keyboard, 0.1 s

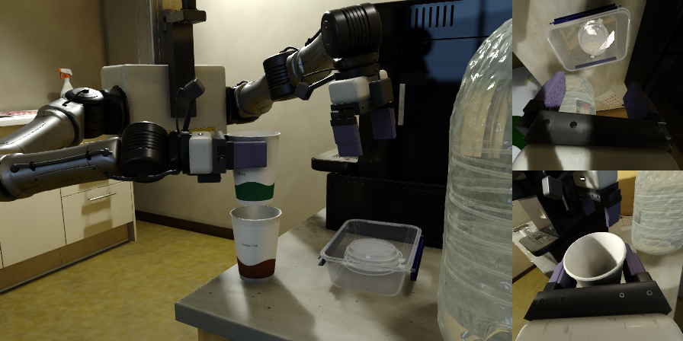R -3 111 700, 99 1 13, 13 1 -99, 67. L 180 98 714, 20 98 3, 70 -16 70, 94. Base. Camera 1086, 0 20 98, 100 2 0

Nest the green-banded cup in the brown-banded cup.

R> f12 x2
